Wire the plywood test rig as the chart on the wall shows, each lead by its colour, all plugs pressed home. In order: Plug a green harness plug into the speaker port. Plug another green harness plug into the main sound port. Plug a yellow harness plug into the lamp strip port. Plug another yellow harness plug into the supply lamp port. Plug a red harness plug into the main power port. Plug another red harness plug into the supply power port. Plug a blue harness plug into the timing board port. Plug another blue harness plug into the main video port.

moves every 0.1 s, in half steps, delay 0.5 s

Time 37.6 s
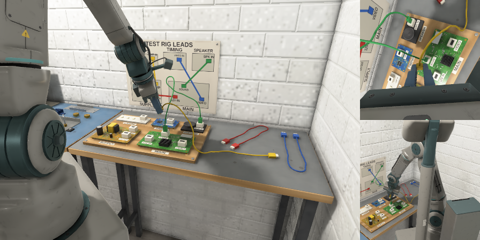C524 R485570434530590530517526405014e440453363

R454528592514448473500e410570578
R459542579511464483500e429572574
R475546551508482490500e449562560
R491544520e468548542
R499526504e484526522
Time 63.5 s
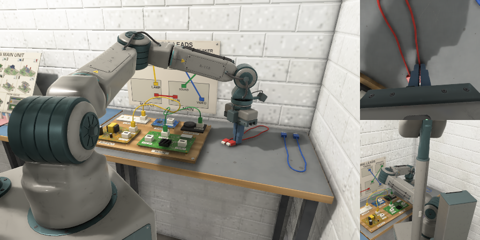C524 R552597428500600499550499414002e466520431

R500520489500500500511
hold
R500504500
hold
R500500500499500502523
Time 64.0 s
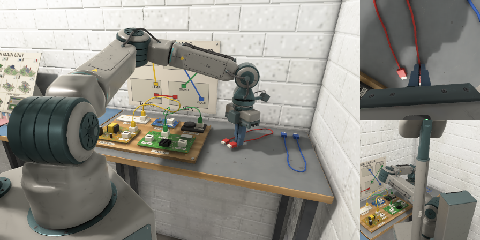C524 R551596421500600499550499414002e466518430

R498490499494502511500
R494480498490504522500
R493476495484504533500e553508489
R493474495479506541500e569516484
R493472495476508549500e587520476
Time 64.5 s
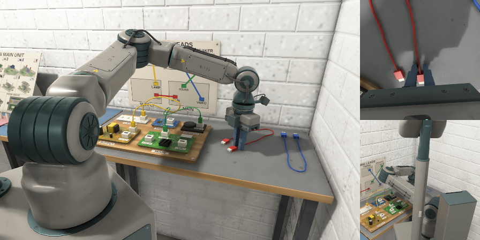C524 R551598420499600499550499414028e467519430

R494470494475508553500
R496472494476506549500e595514460
R499474497478506543500e589504453
R501474498483506534500e576496453
R504478499489504524500e562478450
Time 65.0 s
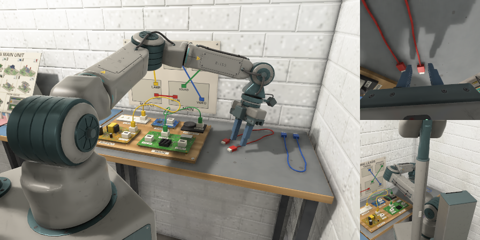C524 R550593419477596488547500412036e477520428

R502484501e542474466
R502492501501500504500
hold
R499502502500500500500
R498500499
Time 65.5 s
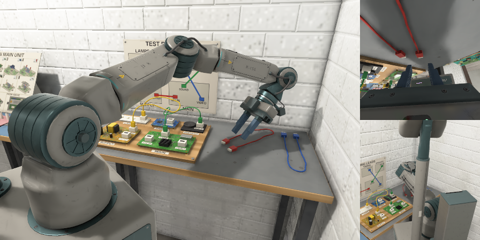C524 R549585418438573471541499409036e501523417

hold
R498504499
R495520496500504500500
R487536493500506500500
R486546493500506500500
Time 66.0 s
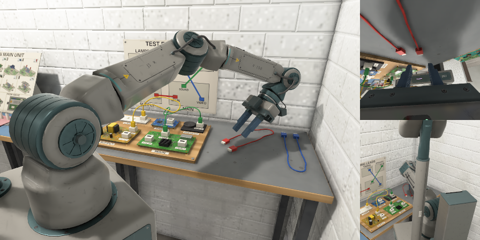C524 R550584418435571471541500409036e506520412

R486546493500506500500
R487536493
R491526495
R494516498
R498510499
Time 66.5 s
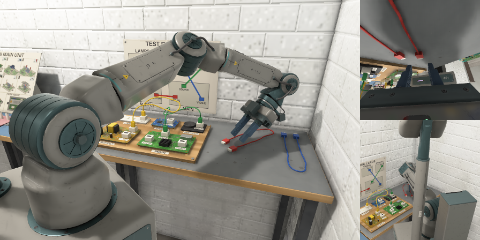C524 R548589417435571473538500408036e505520413

hold
hold
R498500499500500500463
hold
hold
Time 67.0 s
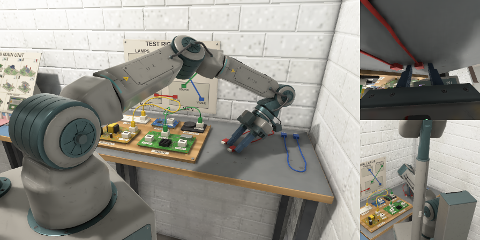C524 R545597416434571474536500407036e504523414

hold
R500494500
R500482500
R500470500
R500464500
R500468500
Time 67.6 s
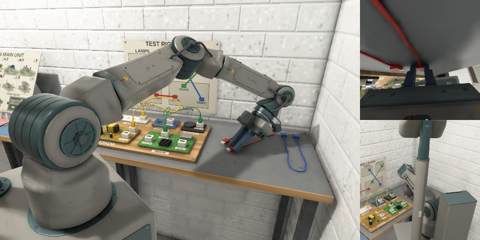C524 R545597416434571474536500407018e504523415

hold
hold
hold
R496476501502498501500
R487452502506492502500
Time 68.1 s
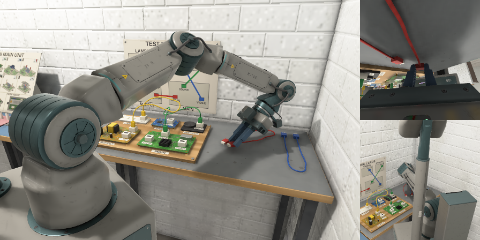C524 R545593416434571474536500407018e503520414

R467438503517474506500e463450508
R452438504531452513500
R447448506540438519500
R450460503543430522500
R452470504544428524500
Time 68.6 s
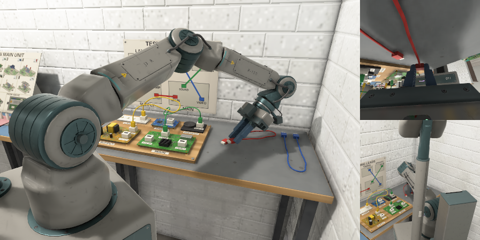C524 R545588416434570474537500407018e502517414

R451476506544428524500
R451480506544428526500
R449486505542426530500
R449490505540426531500
R449492507537428532500
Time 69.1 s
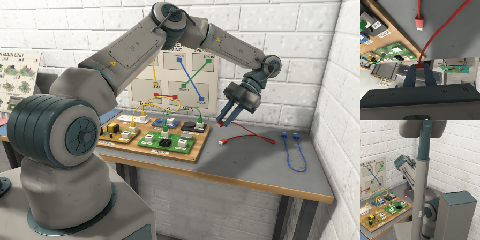C524 R534575417437571468566527430018e490501415

R447494506537428534500
R447498505537428534500
R449498505534428536500
R449498505533426539500
R449500505530426541500e479478488
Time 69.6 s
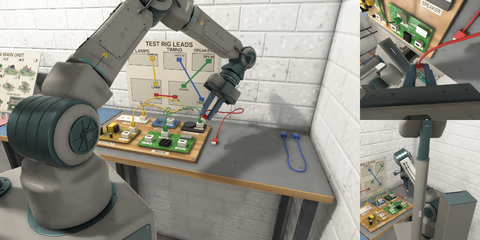C524 R520569419446572455577563509018e481487410

R449500505530428541500e479480488
R449500505528428542500
R451502506525428543500
R451504506524428545500
R449506505522428546500
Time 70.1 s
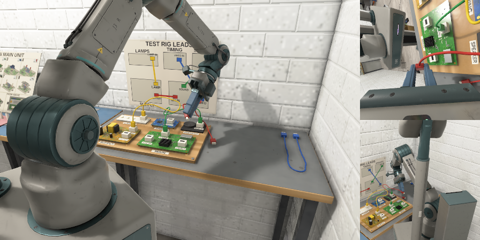C524 R506569421456571445525568569018e475479406

R447508505519428547500
R444512508517430547500
R439524510515440541500
R438538507511452534500
R458546504506472519500
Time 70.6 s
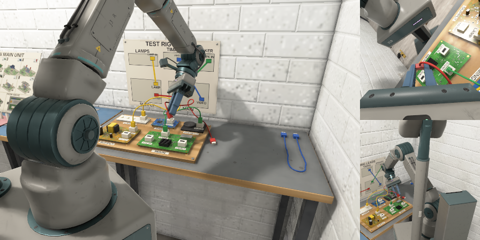C524 R493569422468571438449543575018e470474402

R482542502504490508500
R496524501
R500508500
hold
hold
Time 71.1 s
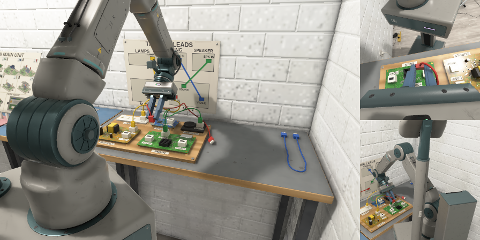C524 R477575424479570432406504534018e468474403

hold
hold
hold
hold
R500502500
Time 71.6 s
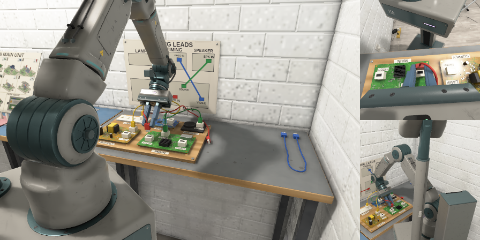C524 R475581425479571432405500530018e468476406

R502506501
R502508501
R501508503
R503508503498500499500
R503510503
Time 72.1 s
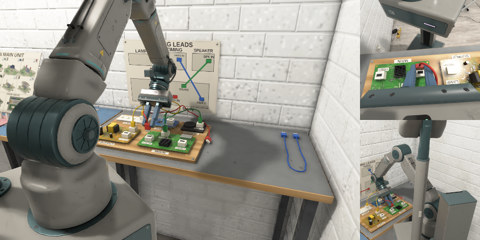C524 R475581425479571432405501530018e468476406

R501510503
R500510500
R500510500
R500510500
R500512500
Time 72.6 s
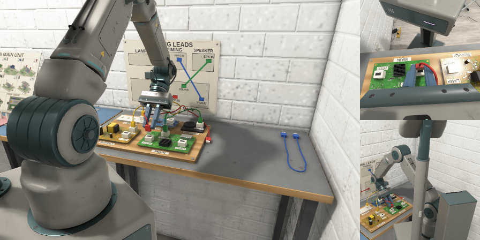C524 R475583425479570432405501530018e469478407

R500512500
R501512498
R501516498
R501520498502500501500
R501520498
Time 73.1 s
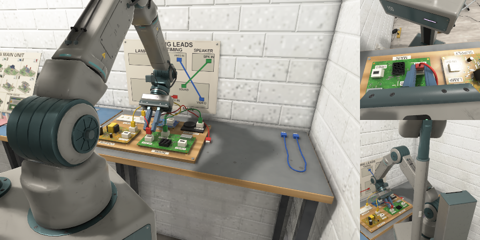C524 R476586426479570432405501530018e469480409

R501518498
R501522498
R500500500500500500500
R500500500503500499500
hold
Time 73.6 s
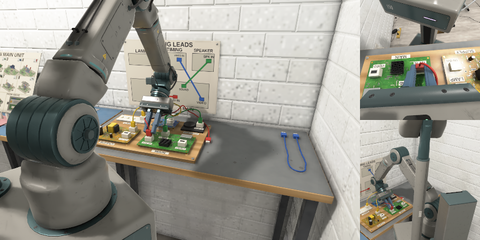C524 R476588426479569431405501530018e470482410

hold
hold
hold
R501502498500500500512
hold
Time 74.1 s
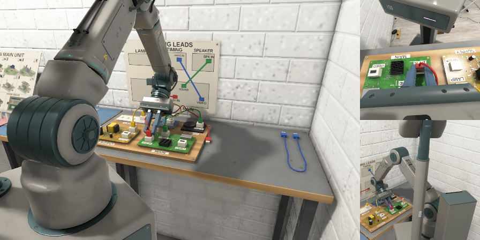C524 R476588426478569431405500530018e470482410

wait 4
R500500500
hold
R501496503
R504486512
R507476522
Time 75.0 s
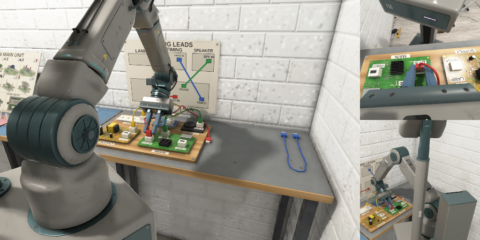C524 R476588426479570431405501530020e470482410

R506468524501502498500
R505462521502506494500
R502456518501514490500
R504454512500524483500
R511452506501538475500
R520454503501550467500
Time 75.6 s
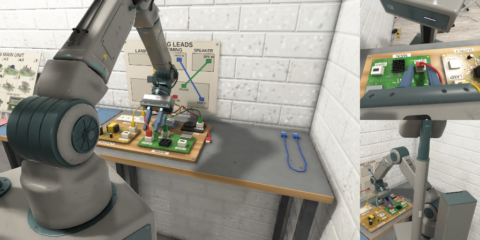C524 R477585428479570431405501530029e470481410

R532462499500562460500
R543470498499568455479
R551478499500572458500
R556484499500572458485
R558490497500574460500
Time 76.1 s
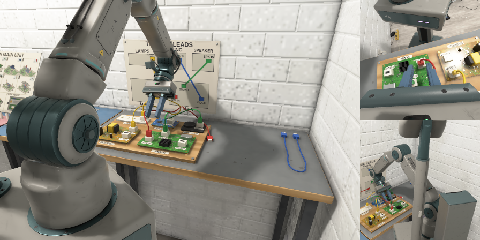C524 R478574432476573436413513547030e468475405

R556492499501574462500
R558496497500576464500
R559498500500576464500
R559502500502576465500
R558506497503578467500
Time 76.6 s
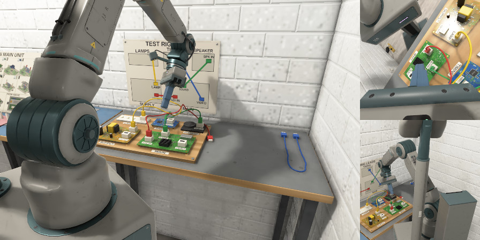C524 R490566431473584453467538587000e466468397

R558510497504578470500e493498502
R558514499504578472500
R556518499506578472500
R556522497508580473500
R558526497509580476500
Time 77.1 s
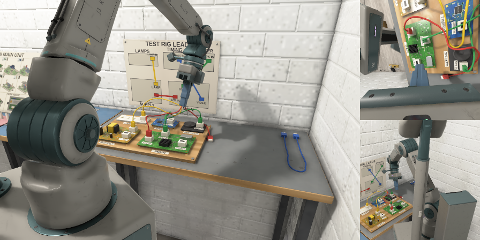C524 R506565431477593472544536582000e466466394

R556534499508576477500
R552550497509566482500
R542560496507552486500
R527556497505530491500
R509542499
